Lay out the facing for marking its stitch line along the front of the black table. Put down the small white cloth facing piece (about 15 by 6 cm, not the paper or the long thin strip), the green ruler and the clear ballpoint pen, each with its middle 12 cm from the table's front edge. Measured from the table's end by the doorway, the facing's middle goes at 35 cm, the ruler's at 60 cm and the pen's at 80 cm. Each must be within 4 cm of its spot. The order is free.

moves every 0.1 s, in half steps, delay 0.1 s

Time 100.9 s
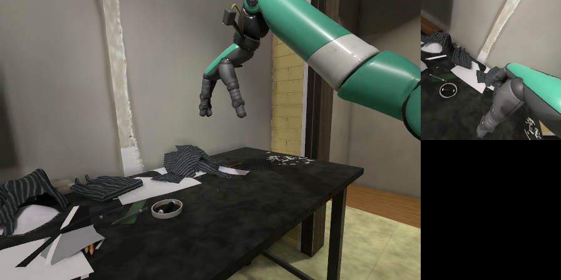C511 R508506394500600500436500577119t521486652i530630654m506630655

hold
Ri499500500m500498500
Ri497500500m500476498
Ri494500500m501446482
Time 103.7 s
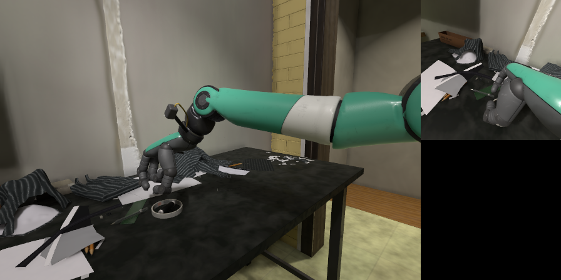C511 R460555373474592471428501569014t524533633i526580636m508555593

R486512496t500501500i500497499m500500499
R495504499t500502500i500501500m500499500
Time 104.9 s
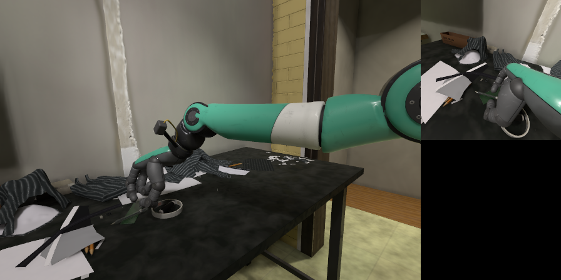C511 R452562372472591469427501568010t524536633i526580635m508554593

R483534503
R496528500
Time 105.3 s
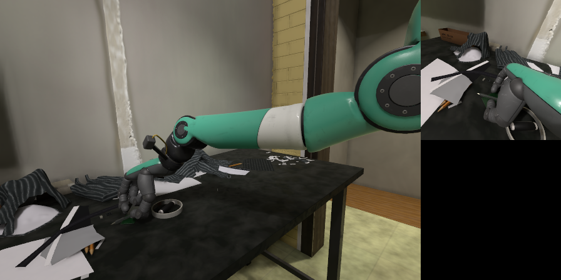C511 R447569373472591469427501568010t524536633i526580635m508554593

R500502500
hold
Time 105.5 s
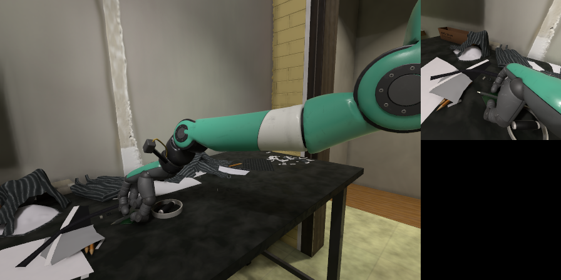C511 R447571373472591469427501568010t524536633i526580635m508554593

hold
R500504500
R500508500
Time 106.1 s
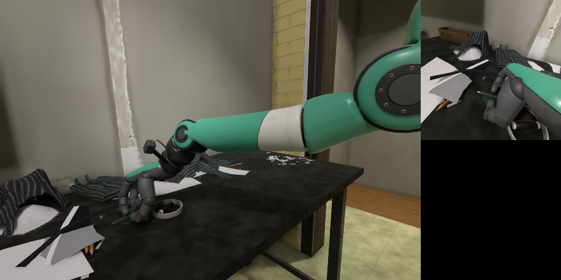C511 R447571373472591469427500568010t525537632i526580635m508554593

Rt499504501i500496501
hold
Ri500495501
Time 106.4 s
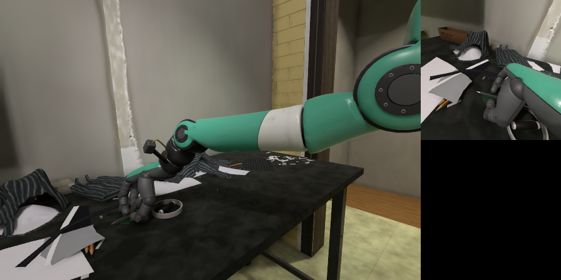C511 R447571373472591469427500568007t525538633i526578635m508554593

Rt499502500i500495500
Rt499502500i500495500
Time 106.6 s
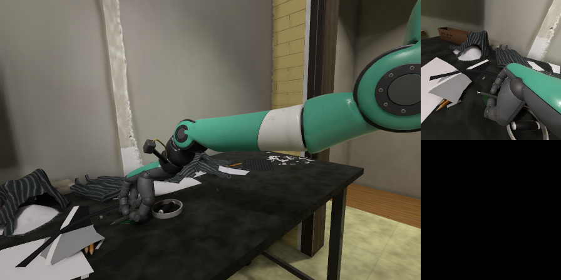C511 R447571373472591469427500568004t525540633i527575635m508554593

Rt499502500i500495500
Rt499503501i500495500
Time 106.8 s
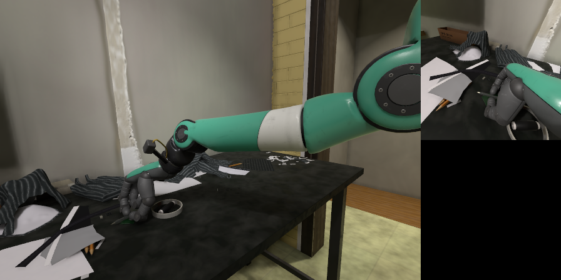C511 R447571373472591469427500568001t525542632i527572635m508554593

Rt499503501i500495500
Rt499503501i500496500
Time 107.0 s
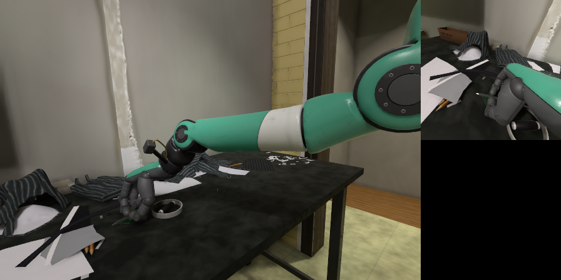C511 R447571373472591469427500568000t525544633i527569635m508554593

Rt499503501
Rt499500500i500499499m500500499
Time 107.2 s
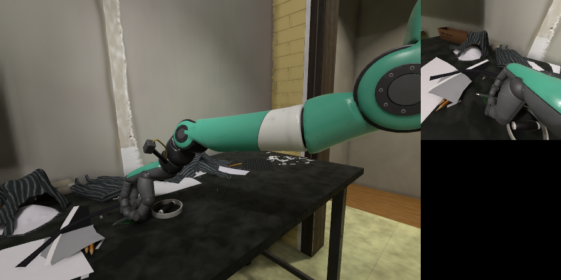C511 R447571373472591469427500568000t525545633i527567636m508554593

Rt500502499i501497498m500500496
R502504499i501496497
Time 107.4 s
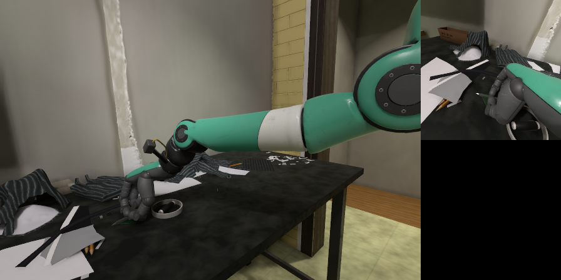C511 R447571373472591469427500568000t525545633i527567636m508554592

R502496499t500503499m500500496
R503482498m500500496
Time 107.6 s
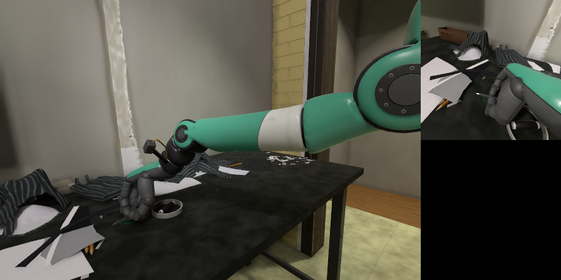C511 R447571373472591469427500568000t525545633i528567635m508554589

R505466497i500496499m500500496
R507464496t499501499i500498499m500500496
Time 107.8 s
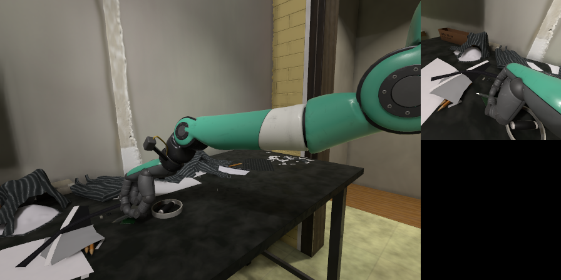C511 R448568373472591469427500568000t525545633i528567635m509555587

R507468496m500500497
R505478497i500498499m500500499
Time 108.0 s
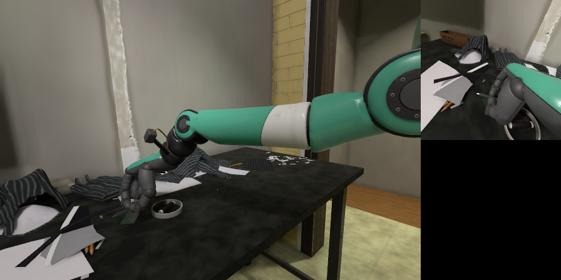C511 R449564372472591469427500568000t525544633i528566635m509555584

R503490498500500500500
hold
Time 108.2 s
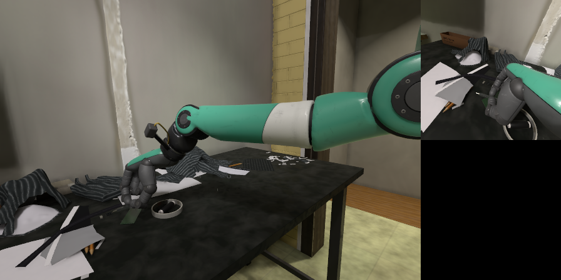C511 R449562372472591470427500568000t524544633i528566635m509555584

hold
R506498494
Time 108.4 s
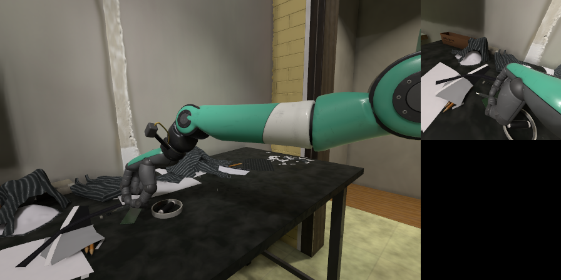C511 R449562372472591470427500569000t524544633i528566635m509555584

R514496485500502500500
R529494471500506500500
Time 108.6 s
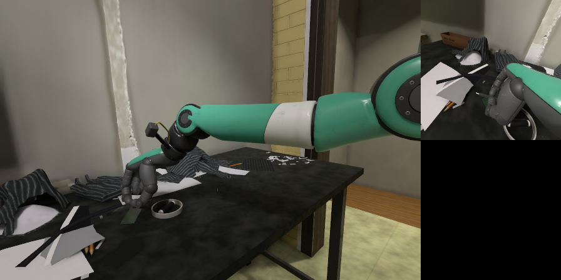C511 R450562371471591470427500569000t524544633i528566635m509555584

R543494458500508500500
R558494445500510500500
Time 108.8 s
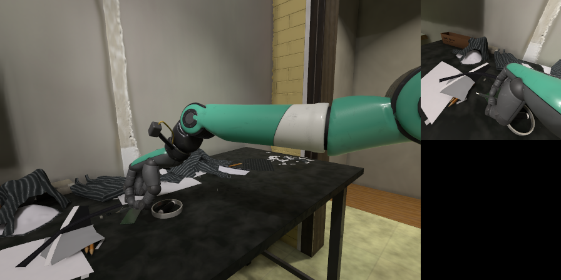C511 R454561367471591471429500571000t524544633i528566635m509555584

R566498438500510500500t500503499m500500501
R566504438500510500500t501503499
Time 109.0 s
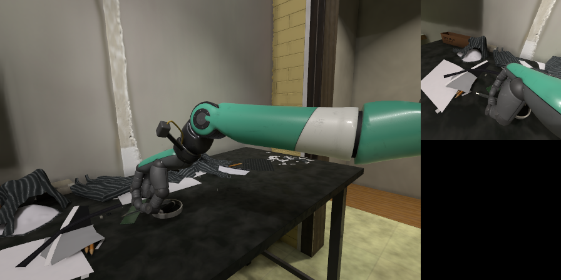C511 R461561361469591472432500573000t524544633i528566635m509555584

R557510443498510501500t501504499i501497499m500500499
R546522452m500501497
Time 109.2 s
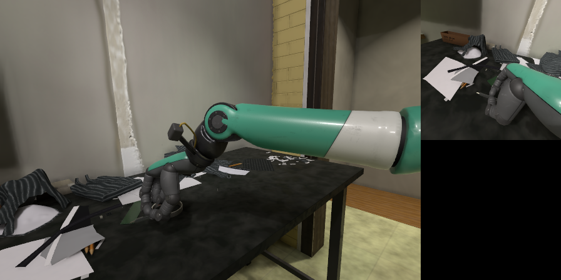C511 R468561354468591473435499576000t525545633i528566635m509555585

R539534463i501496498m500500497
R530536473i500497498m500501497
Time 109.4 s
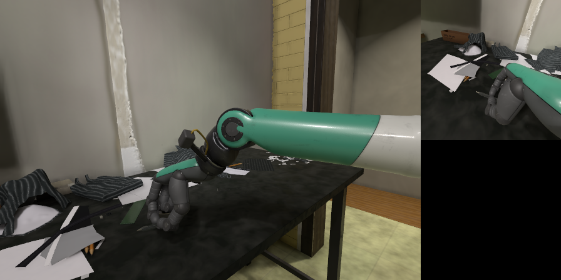C511 R472564350467591474436499577000t525545633i528566636m509555582

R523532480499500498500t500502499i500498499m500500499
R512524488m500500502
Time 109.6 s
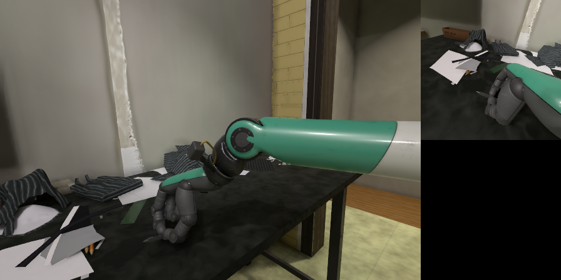C511 R475568347467591473436500577000t525545633i528566636m509555581

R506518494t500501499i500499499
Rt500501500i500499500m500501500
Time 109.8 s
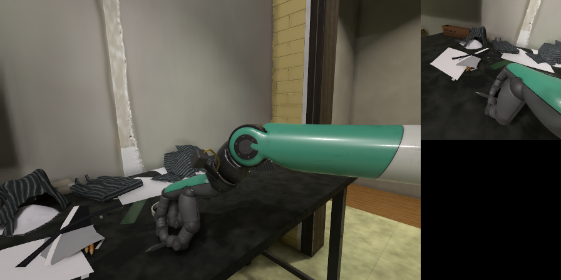C511 R477570346468591473436500577000t525545633i528566636m509555582

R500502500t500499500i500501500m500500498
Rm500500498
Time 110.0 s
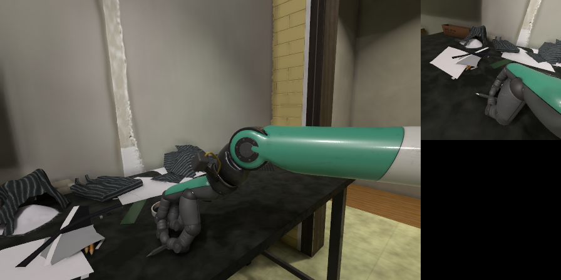C511 R477571346468591473436500577000t525545633i527567636m509556582

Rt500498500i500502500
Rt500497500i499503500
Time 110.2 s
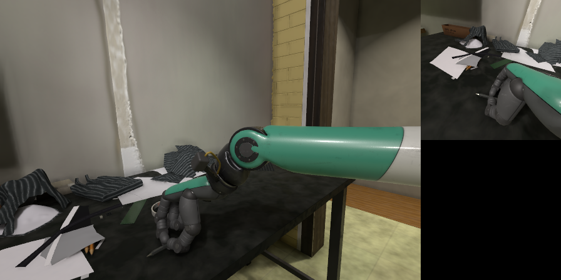C511 R477571346468591473436500577000t525544633i528567636m509555581

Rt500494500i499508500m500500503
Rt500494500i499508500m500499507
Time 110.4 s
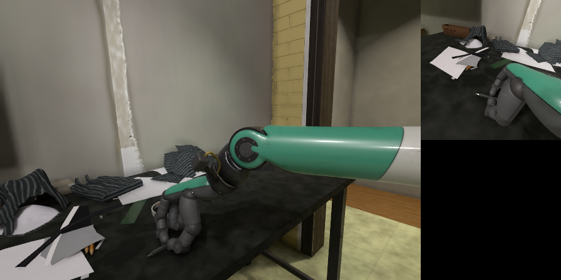C511 R477571346468591473436500577000t525542633i527570636m509555581

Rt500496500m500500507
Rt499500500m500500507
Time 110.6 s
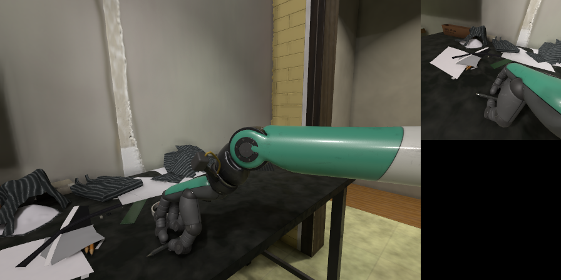C511 R477571346468591473436500577006t525538633i526575636m509554586

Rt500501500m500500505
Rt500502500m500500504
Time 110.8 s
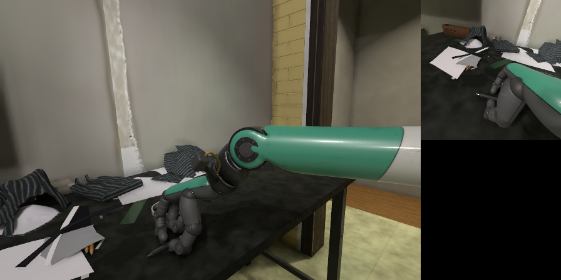C511 R477571346468591473436500577007t524538633i526577636m509555590

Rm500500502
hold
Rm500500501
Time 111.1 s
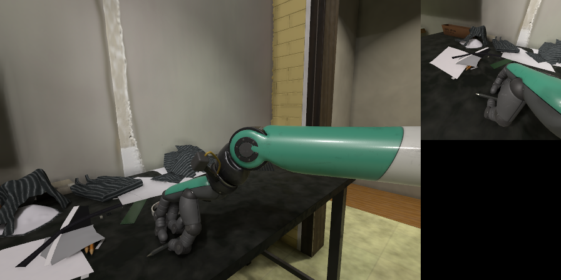C511 R477571346468591473436500577006t524539633i526577636m509555592

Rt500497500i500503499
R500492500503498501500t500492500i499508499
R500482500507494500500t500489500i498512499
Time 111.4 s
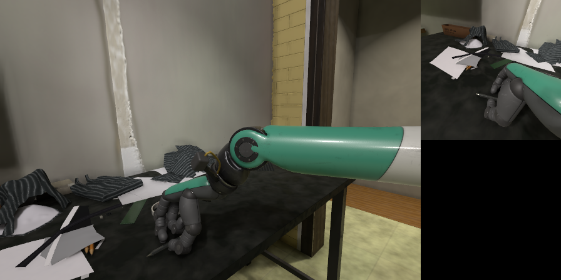C511 R477571346468591473436500577008t524538633i526578635m509555593

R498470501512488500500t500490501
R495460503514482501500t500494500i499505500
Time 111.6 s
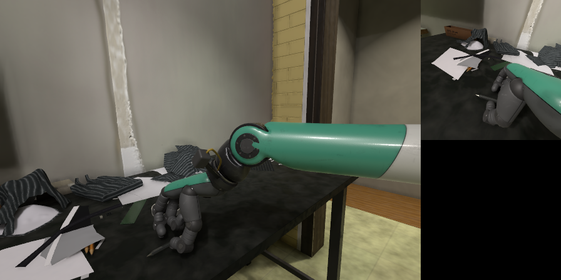C511 R477568346469592476434497575020t524531633i525587635m509555593

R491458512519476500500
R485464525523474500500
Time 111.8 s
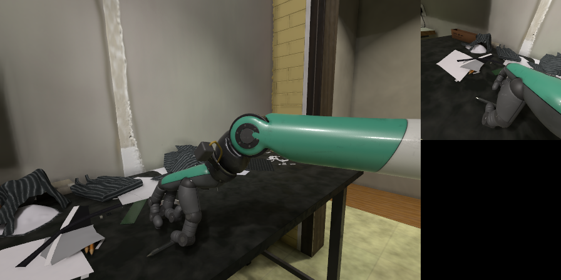C511 R476564347470593479428492569024t524527633i525589635m509555593

R478476541523474500500
R472488551523472500500
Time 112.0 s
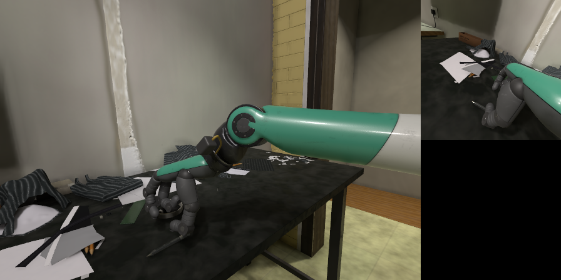C511 R474560350472595485422486561025t524527633i525589635m509555593

R469496558523472500500
R470498559523474500500
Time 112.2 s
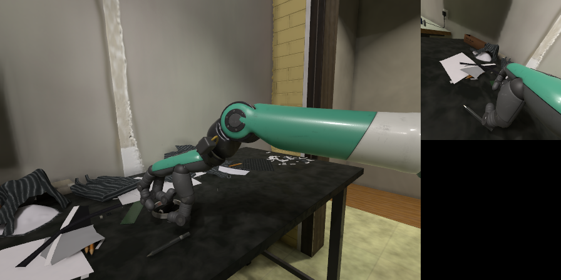C511 R471560356473596490416481550025t524527633i525589635m509555593

R470498559523474500500
R470498559523474500500
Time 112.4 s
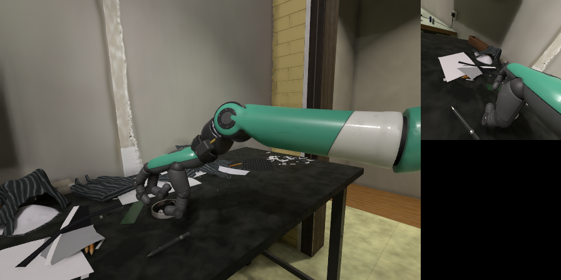C511 R468560363474596496411477540025t524527633i525589635m509555593

R470500559524474502500
R470500559524474502500
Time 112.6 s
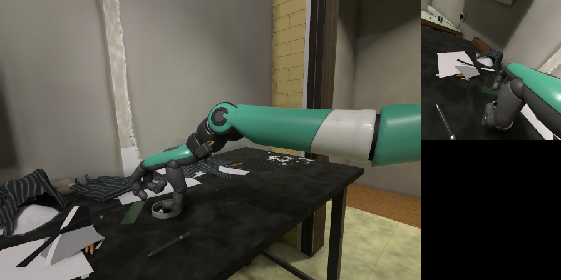C511 R464559370474596502408474528025t524527633i525589635m509555593

R470500559523474500500
R470498559523474500500
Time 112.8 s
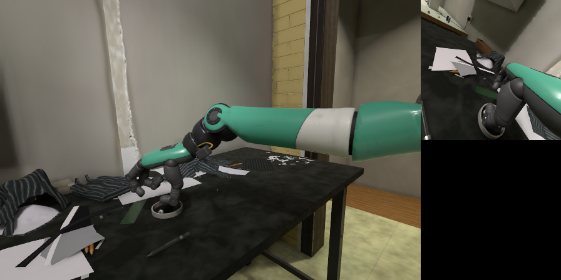C511 R461559377473596508406472516025t524527633i525589635m509555593

R473498553522476501500
R478498545519480500500
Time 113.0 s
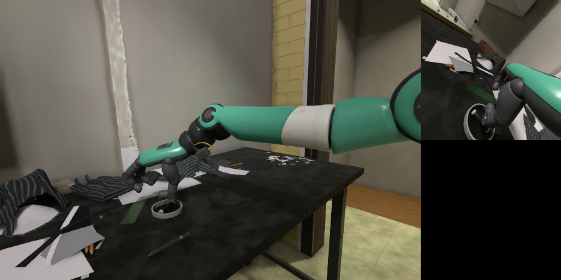C511 R457559384471595514405471504025t524527633i525589635m509555593

R486500531513486499500
R491500519509492499500
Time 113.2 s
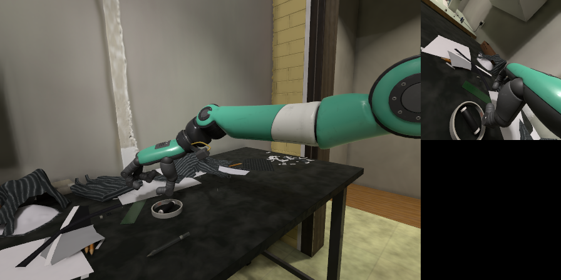C511 R455559389470594518405470496025t524527633i525589635m509555593

R495500508504496500500
hold
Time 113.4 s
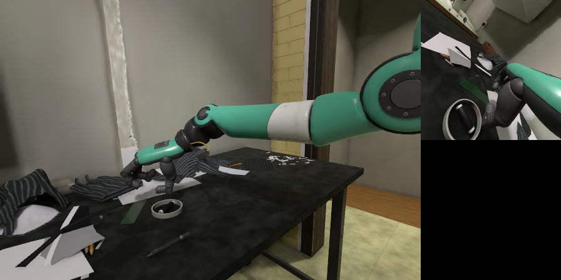C511 R454559390470593519405471493025t524527633i525589635m509555593

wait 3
R497502499499500498500
R494504501494500494500
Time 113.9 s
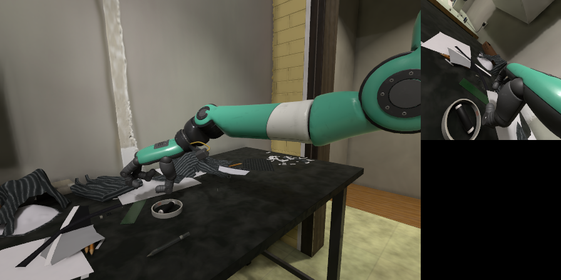C511 R454559390470593519405471492025t524527633i525589635m509555593

R489508504490500487500
R482514506489500481500
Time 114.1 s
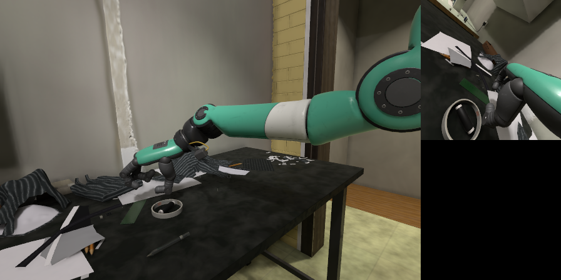C511 R453560390472594518404473493025t524527633i525589635m509555593

R474518506487500478500
R472520507483500475500
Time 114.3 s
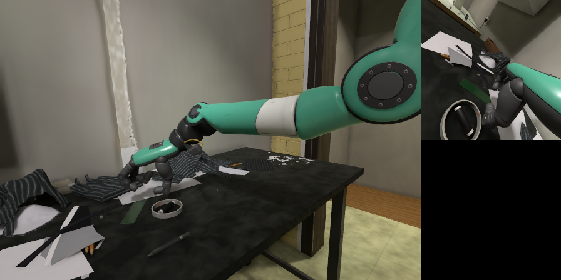C511 R452562391478597514402479494025t524527633i525589635m509555593

R475518508482500473500
R481518507486500476500
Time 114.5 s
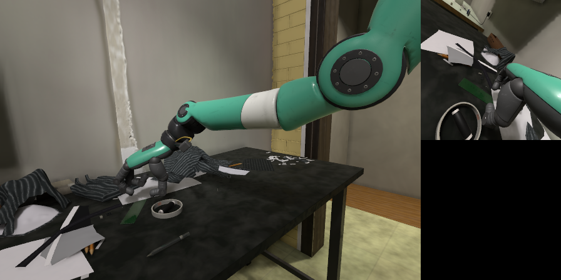C511 R449564391488599507401488495025t524527633i525589635m509555593

R488522503492500486500
R494526501496500493500
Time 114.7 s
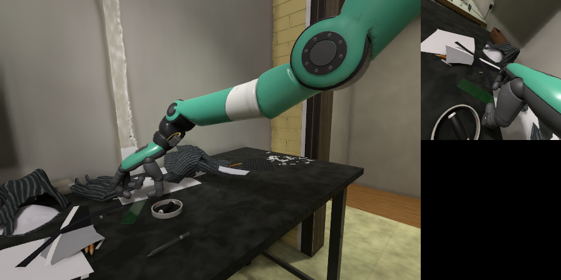C511 R447566392497600502400497495025t524527633i525589635m509555593

R498524501
R498516501
